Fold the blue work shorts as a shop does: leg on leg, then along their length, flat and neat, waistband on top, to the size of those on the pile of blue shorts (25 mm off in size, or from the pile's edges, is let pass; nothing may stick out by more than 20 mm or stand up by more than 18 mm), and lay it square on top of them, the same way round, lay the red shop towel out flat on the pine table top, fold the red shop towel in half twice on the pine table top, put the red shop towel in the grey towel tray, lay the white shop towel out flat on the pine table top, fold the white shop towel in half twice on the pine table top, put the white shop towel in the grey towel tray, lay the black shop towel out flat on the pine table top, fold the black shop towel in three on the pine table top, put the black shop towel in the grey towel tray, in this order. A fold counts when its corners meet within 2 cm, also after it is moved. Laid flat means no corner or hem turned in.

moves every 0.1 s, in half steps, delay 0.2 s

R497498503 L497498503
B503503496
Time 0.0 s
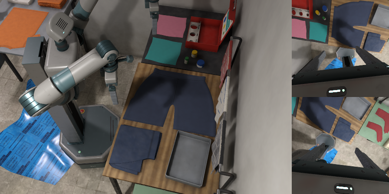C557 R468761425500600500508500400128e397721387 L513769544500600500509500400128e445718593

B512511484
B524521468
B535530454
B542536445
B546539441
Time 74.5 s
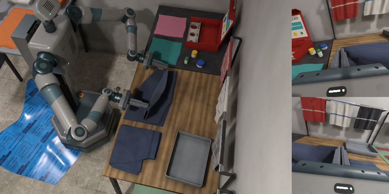C557 R506865468596517479479500402003e407837406 L540880559595524479479500402006e464844655

R543444490 L528468495501500496500
R543444490499500496500 L527468493
R543444490e520468504 L526468496499500496500
R544444492501500496500e520468504 L528466495
R544444492499500496500e520466504 L528466495499500496500
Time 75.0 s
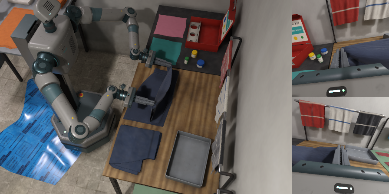C557 R515854466597515479479500402003e410831406 L546874558595522479478500402006e466842654

R544444492499500496500e518472505 L529466493499500496500
R545444490499500496500e519472506 L527468493501500496500
R545444490500500494500e519472506 L530468495499498496500
R545446490e520474508 L532468494498500494500
R545448490 L534470493498500494500
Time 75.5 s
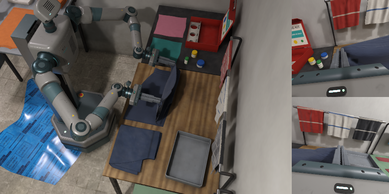C557 R525843464597512479479500402003e414825407 L552868557596519479479500402006e468838652

R545450490 L534472493e513484483
R539456491 L528474495500500494500
R526466496 L520480496
R498490501 L498494501498500494500
R473514507 L480508504
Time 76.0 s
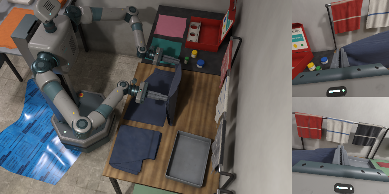C557 R535833461597511479479500402003e417820409 L559862555597515479479500402006e470836650

R454536508 L467520509
R451546510e483530493 L463522508
R455552510e486530496 L465528507501500502500
R459556509e487532498 L467532509
R463558508e487536500 L467534509501500504500
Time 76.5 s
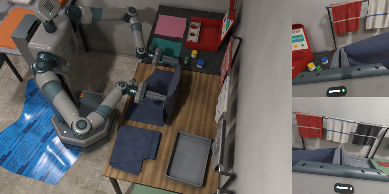C557 R529838463597511479479500402003e415824407 L555865556597514479479500402006e468840651

R465560507e488538502 L466536507502500506500
R463558508e487534500 L466536507502500508500
R459556509501500502500e485534501 L466534507502498508500
R455554510e485532501 L467532509502498508500
R451550512499500504500 L467530509501500508500
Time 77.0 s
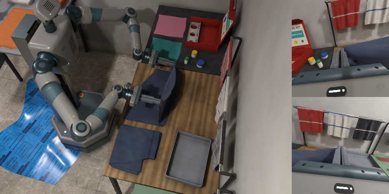C557 R521851464597511479479500402003e412831407 L548873558596518479479500402006e466842653

R449550512 L467528509501500508500
R451546512 L469526508e496506506
R457540510501500502500 L473520507501500504500
R466528507501500502500 L480516504501500504500
R480516504 L488508502
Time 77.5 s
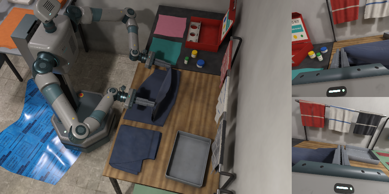C557 R512861466597513479479500402003e408837407 L542879559595523479479500402006e464844655

R490506501
L496500501
hold
hold
hold
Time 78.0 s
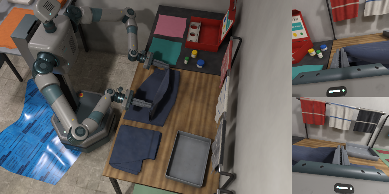C557 R509864467597514479479500402003e407839406 L540881559595524479479500402006e464845655

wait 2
R490504503 L494500502
R482512504501500502500 L489504504501500502500
R473522507 L480510504
R465528507501500502500e492512501 L477516505501500504500
R461534509501500502500 L475518506501500504500
R459536509501500504500 L475518506501500504500
R459538509 L475520506502500506500
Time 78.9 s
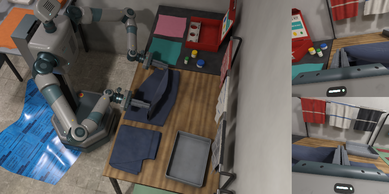C557 R505868468597515479479500402003e405841406 L537883560594526479479500402006e463846656

R461536509501500504500 L475520506
R461536509499500504500 L477520505502500506500
R461536509499500504500 L477520505502500506500
R461538509501500504500e490518503 L478520505500500506500
R461540509501500504500 L478520505500498506500
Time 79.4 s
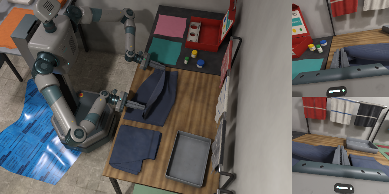C557 R497876470596518479479500402003e402846407 L533888561593529480478500402006e461847657

R463540508501500504500 L480520504500498506500e499502498
R463540508500500506500 L482518504502500506500
R463540508 L483520506502500506500
R463540510502500506500 L483520506502500508500
R463540510502500506500 L483520506502500508500
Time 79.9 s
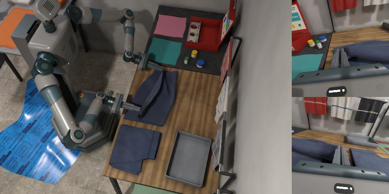C557 R489885471596521479479500402003e399850407 L529892562592534480479500402006e461848657

R465540509502500506500 L483520506502500508500
R463542508502500506500e489520506 L483522506501500510500
R465540507e491518505 L483520506501500510500
R468534506501500504500 L485516505501500510500
R477524505499500504500 L489512504502500508500
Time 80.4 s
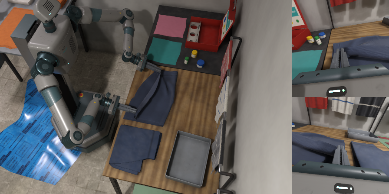C557 R482893473595525480479500402003e396855408 L526897563590539481479500402006e460849658

L492506502502500506500
R492506502
hold
hold
hold
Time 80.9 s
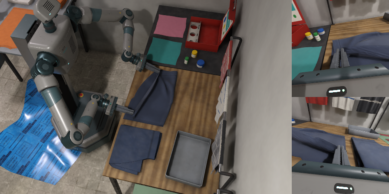C557 R479898474594527480479500402003e395856408 L524899563588544481479500402006e460849658

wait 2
R494500500499500498500 L498500501
R490502501500500494500 L496502501
R486506502498502488500 L494504502
R482508504497502484500 L492504502499500498500
R480510504496500482500 L490504503
R478510503496500482500 L490504503
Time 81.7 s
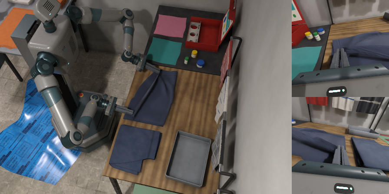C557 R477899474595524480479500402003e393859409 L524900563588544481479500402006e460849659

R478510503496500482500 L492504502499500498500
R478510503496500482500 L492506502
R482508504495500485500
R486506502496500489500 L495504504
hold
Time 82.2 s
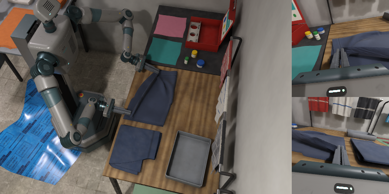C557 R473901475597511479479500402003e390864412 L522901564588543480479500402006e458851659

hold
R496498501
hold
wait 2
R497498499500500500510 L497498503499500498505
R495498497500500500521 L497496503499500498517e504494499
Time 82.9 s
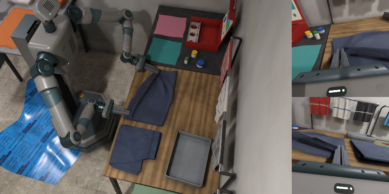C557 R472902475598507479479500402003e389866412 L522902564588543480478500402006e458851659

R495498497 L497496503
R495498497500500500512e504494499 L497496503500500500512
R497498497e506494498 L497498505
R497496497 L497498505
hold
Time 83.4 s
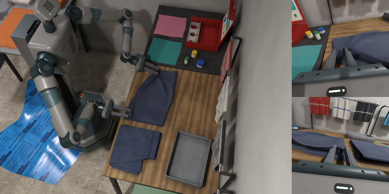C557 R472902474598507479479500402036e389865412 L522901565589542480479500402035e458850660

hold
R497498499499500498497
R498498501499500498509
hold
hold
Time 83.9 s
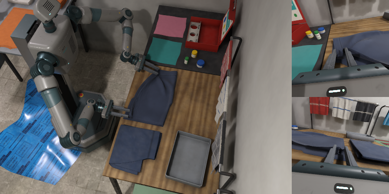C557 R471902474598507479479500402033e389865412 L522901565589542480478500402035e458850660

hold
hold
R488498502 L489496504
R476498504500500500506 L477494507500500500505
R458494505 L463490510
R448490508500500500504 L452484514500500500504
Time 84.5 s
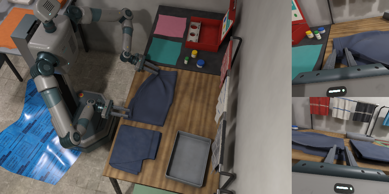C557 R470902474598507479479500402040e388865412 L521901566588542480478500402040e458850661

R446484509e482506497 L449478517
R449482510501500502500e486502496 L449472517
R458476507502500508500e493492492 L454466515501500504500
R466470507504500518503 L458464514503498510503
R476462504505500523500 L466460513504500513500
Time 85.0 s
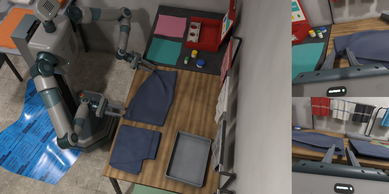C557 R460899476597508479479500402044e384866411 L511897569588543480478500402044e455850665

R480452504506500525500 L470458510505500515500e513464508
R482448504505500523500 L474456511502500514500e513462508
R487456504504500520500 L478458509502500512500e513464506
R492470502 L483470507
L491482505501500504500
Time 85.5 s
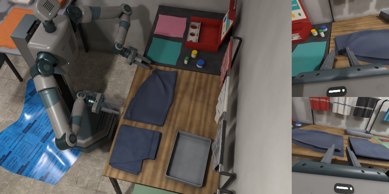C557 R456890477595525480479500402047e385861407 L505889571584552482479500402047e457843667

hold
L498498501
hold
hold
hold
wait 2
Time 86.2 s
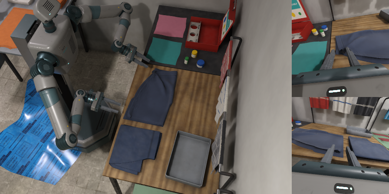C557 R456889477594527480479500402047e386860407 L504887571583553482479500402047e458842667

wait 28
R509500501 L508498498501500502496
R520500504499500498504 L518498496501500502489
R537500505 L529500493501500504500
R549502507499500496500e532496513 L539502491502500506492
R557502507499500496500e536494514 L542504488501500508500
R559504506498500494506e537496515 L545506490501500508490
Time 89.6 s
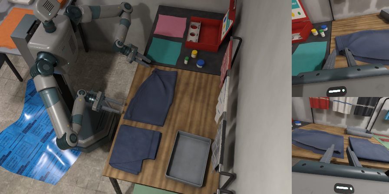C557 R460889477594527480479500402051e388860408 L507887571582554482479500402028e459841666

R559506506498500494500e532498515 L545508490501500508500
R557508507498500494503e530500515 L545510490502500508491
R556512505498500494500e526500515 L542516488501500510500
R556516503500500494500e524502515 L540520487501500510500
R552524500500500494500e519504515 L539528490501500510500
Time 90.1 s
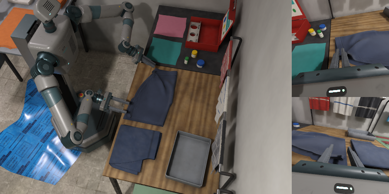C557 R472890479595523479479500402060e395860411 L517889568579559483479500402008e462838663

R547530497500500494505e517506513 L534536489503500510492
R537538498498500494500 L527546491503500510500
R525544500 L519552494503500510500
R507548502 L510556497e501516485
R490548503 L502554499
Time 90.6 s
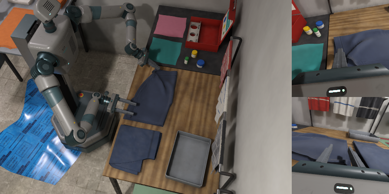C557 R483896479596518479478500402065e398862414 L525897566574565484479500402000e464839659

R480538504 L497544499
R478528505 L498530501
R484514503 L498516501
hold
hold
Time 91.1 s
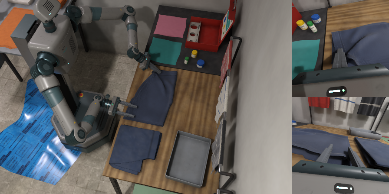C557 R481905479596518479478500402066e396866416 L526906566573567485479500402000e463842658

hold
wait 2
R492498501 L499500503
R486498502
R478498503 L500500506
R474500504499500498500e496504499 L501500508
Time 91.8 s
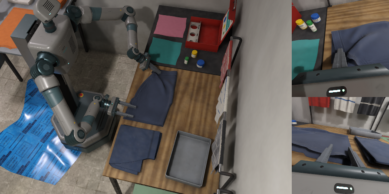C557 R480905479596518479478500402065e395866416 L526907566573567484479500402000e463843658

R472500503 L502500512
R470500505 L502500512
R468498504 L502500512
R468498504 L502500512
R468498504 L500500513
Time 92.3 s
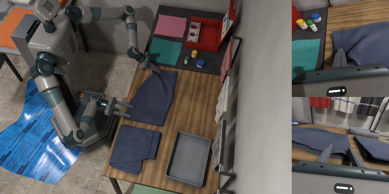C557 R474906480596517479478500402065e393867416 L526907567573567484479500402000e462842659

R468500506 L500500513
R468500506e494504500 L502500512
R470500504 L502500512
R470498504 L502500512
R470500504 L502500512
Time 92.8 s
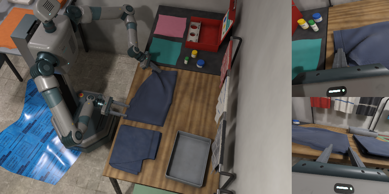C557 R468906481596517479479500402066e391869416 L526907569573567484479500402000e462842661

R474500504 L501498510
R480498502 L501498508
R488498502
hold
L499500503
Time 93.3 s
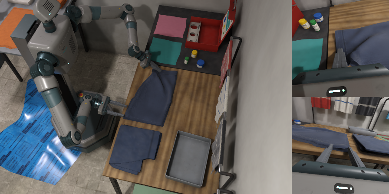C557 R463906482596517479479500402065e388870415 L527907571573567484479500402000e461841662

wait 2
R499480504501500504500
R504460511502500508500
R521446527503500516500e544482505
R541446541505500522503e568480520
R564452555505500523500e588482537
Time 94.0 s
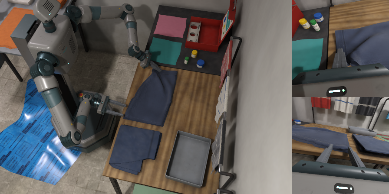C557 R463903482596520479478500402065e390869415 L527907571573567484479500402000e461841663

R577458561505500522500e591484548
R584464565504500518500e593484554
R588468564503500516500e590482557
R590472563503500516500e586480558
R593474560504500518500e582476558
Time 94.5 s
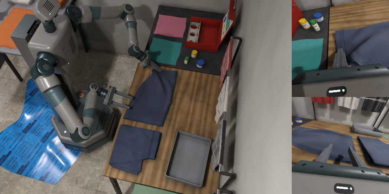C557 R478894494592535480478500402068e408865425 L527907571573567484479500402000e461841663

R596480555504500518500e577472555
R598484550504498518500e572468552
R603492544505498515500e562470549
R607496537504498513500e555472547
R609500530504500511500e550474545
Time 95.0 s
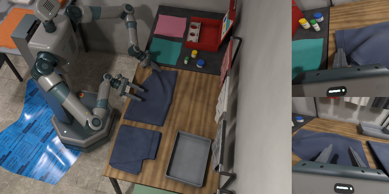C557 R498890505587546480478499402068e424860437 L527907571573567484479500402000e461841663

R609504526504500511500e548472545
R610506523503500510500e546472546
R612506521503498510500
R611508519503498510500
R610512515504498511500
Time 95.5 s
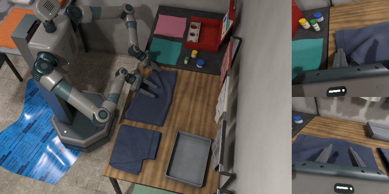C557 R521891512582554481478500402068e434854447 L527907571573567484479500402000e461842663

R605524512504500511500e538478559
R594538510504500511500e531484557
R569544505e522494550
R540546502
R516534499
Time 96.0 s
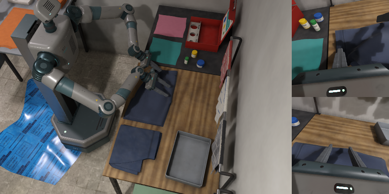C557 R543895515577561483478500402068e442850458 L527907571573567484479500402000e461841663

hold
hold
hold
hold
hold
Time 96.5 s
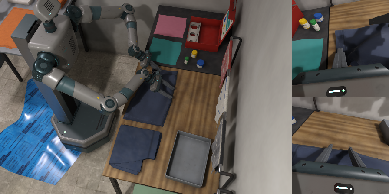C557 R547901515577562483478500402068e442852460 L527907571573567484479500402000e461841663

hold
R497498497
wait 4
R497500499 L500498500
R496504499 L504498499
R494510500 L506498500
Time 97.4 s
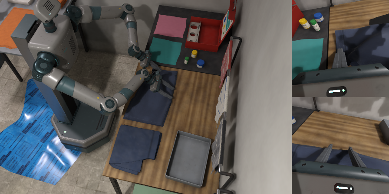C557 R547901515577562483478500402068e441852460 L527907571573567484479500402000e461841663

R494514500 L510498499
R494516500 L512498498
R492516501 L512498498
R492514501 L510498499
R494512500 L508498499
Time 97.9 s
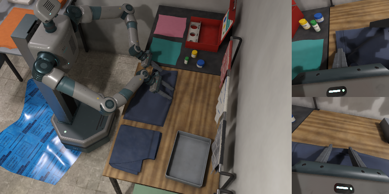C557 R546904515577561483478500402068e441854460 L529907571573567484479500402000e461841662

hold
hold
hold
hold
R485500501
R473500502499500498500
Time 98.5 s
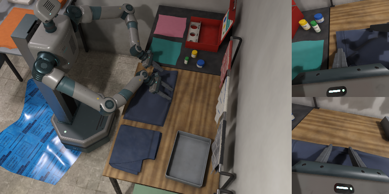C557 R545906515577561483478500402068e440855461 L530907572573567484479500402000e462841662

R458502505
R447500511e487512485
R439500511499500498500e486514483
R435500513e484514484 Le505494496
R435500513499500496500e483520487
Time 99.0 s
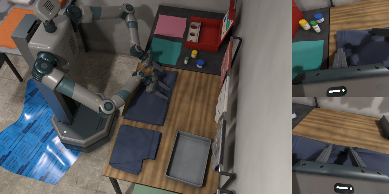C557 R537906517578561483479500402068e438857458 L530907572573567484479500402000e462841662

R435498515499500496500e482520489
R437498514499500496500e482520491 L497500499
R437498512499500496500e483520493
R437498512499500496500e483520493
R435500515499500496500e484520495
